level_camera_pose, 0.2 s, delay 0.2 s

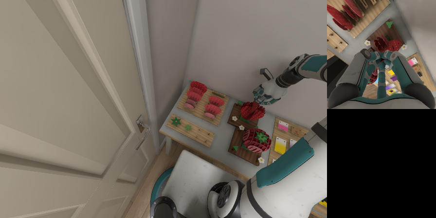R 510 617 413, -6 100 7, 85 9 -52, 10, tips 0 -12 145, 10 -3 147, 7 11 147, -7 12 146, -8 -2 149. Base. Camera 831, 0 87 50, 100 0 0
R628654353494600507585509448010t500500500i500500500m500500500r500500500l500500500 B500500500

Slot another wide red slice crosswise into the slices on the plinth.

R629660355492600504585509448000t500503499i496503498m497495498r502495498l505506497
